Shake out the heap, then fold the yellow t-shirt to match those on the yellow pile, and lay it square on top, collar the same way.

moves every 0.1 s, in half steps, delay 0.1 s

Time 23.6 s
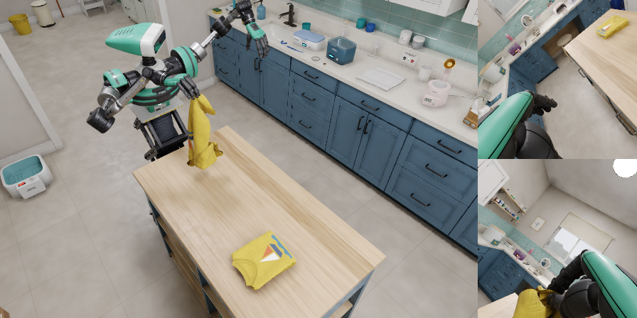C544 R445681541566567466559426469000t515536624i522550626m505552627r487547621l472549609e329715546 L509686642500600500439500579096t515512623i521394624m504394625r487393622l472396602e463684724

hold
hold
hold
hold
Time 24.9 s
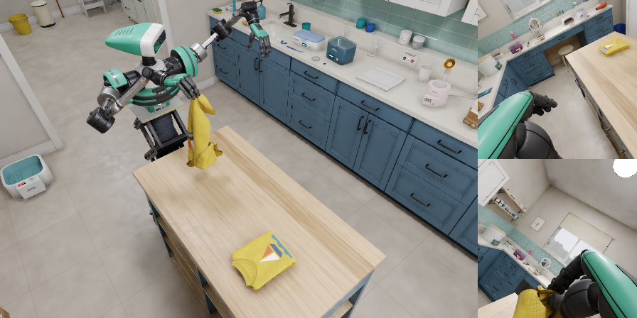C544 R444681541566567466559426469000t515536624i522550626m505552627r487547621l472549609e329715546 L511688644485597480434505575096t515512623i521394624m504394625r487393622l472396602e463690729

L510506500466494532500e509544513
R500498500 L509504494464496534500e514550507
L507502486461498537500e513550505
L506498478459500539500e516550499
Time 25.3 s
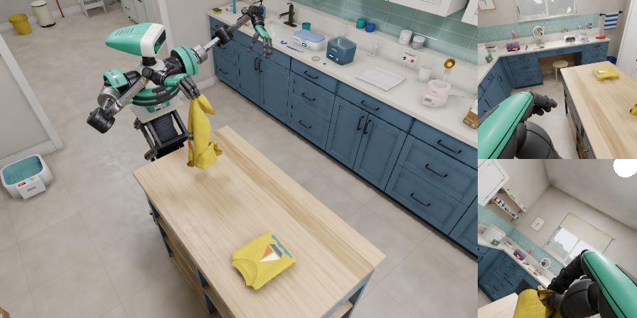C544 R445681540566567466559426469000t515536624i522550626m505552627r487547621l472549609e329715546 L512688643466583456430509571096t515512623i521394624m504394625r487393622l472396602e465699731

L502492469460502543500e520550490
L498486462460506543500e523548483
L494480452460508545500e528544476
L490474443462512545500e528540466
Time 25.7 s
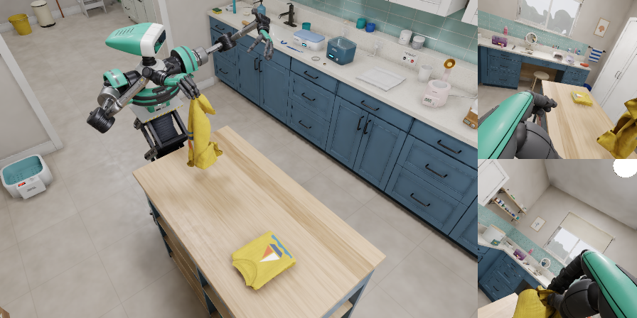C544 R445680541566567466559426469000t515536624i522550626m505552627r487547621l472549609e329715546 L512685635444553436429509570096t515512623i521394624m504394625r487393622l472396602e469710730

L486470433466514544500e530534457
Re498496498 L480470424470516541500e527522454
L474476415477516535500e527512454
Re502500500 L467484407483514528500e524504450
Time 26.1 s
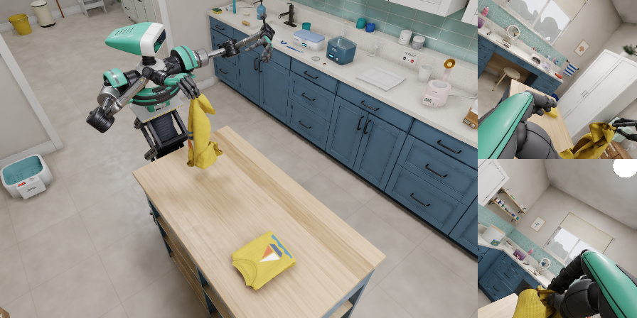C544 R445681541566567466559426469000t515536624i522550626m505552627r487547621l472549609e329714546 L508679621427519434434505575096t515512623i521394624m504394625r487393622l472396602e475717722

L463500401490512518500e521496455
L462518406496510511500e517490462
L461528410501506504500e513488465
L460538416504504499500e512486467
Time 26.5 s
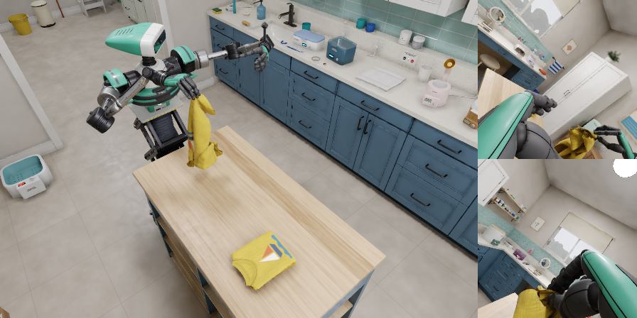C544 R445681540566567466559426469000t515536624i522550626m505552627r487547621l472549609e329714546 L500679601420505441441503580096t515512623i521394624m504394625r487393622l472396602e479716712

L462542422505502495500e510482469
L463544428505502495500e507480474
L464544436507500494500e505480476
Re500498500 L468542443507498493500e503478477
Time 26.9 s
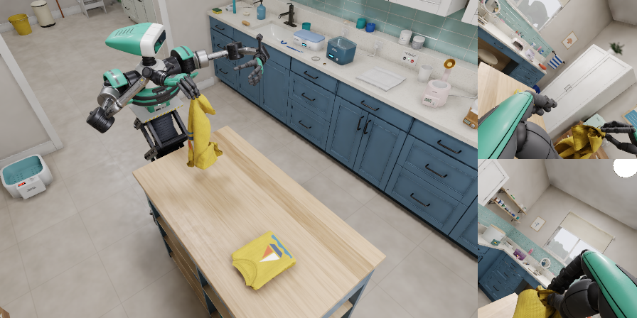C544 R445680540566567466559426469000t515536624i522550626m505552627r487547621l472549609e329714546 L493688586419510443442502582096t515512623i521394624m504394625r487393622l472396602e481713705

Re502500500 L471540451509498492500e502476481
L479540459509496492500e499476484
L483536465507496493500e498476488
L486532472507496493500e499478486
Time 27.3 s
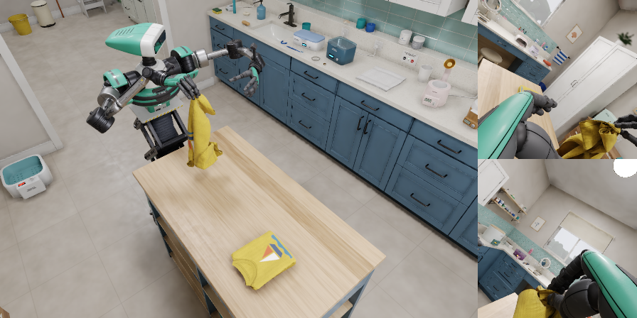C544 R445680540566567466559426469000t515536624i522550626m505552627r487547621l472549609e329714546 L488696576420517442441500581096t515512623i521394624m504394625r487393622l472396602e482708701

L489530478507496493500e498482490
L492524483505496493500e498484492
L495520487505498493500e498486492
L496514493503498495500e499488494
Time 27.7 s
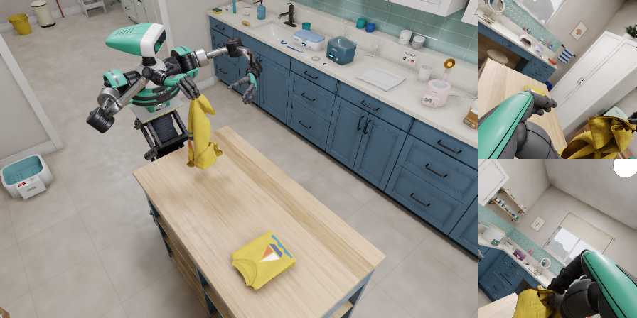C544 R445681540566567466559426469000t515536624i522550626m505552627r487547621l472549609e329714546 L486703571423523441439500580096t515512623i521394624m504394625r487393622l472396602e481704699

L499512496504498497500
L500506498
L500500498
hold
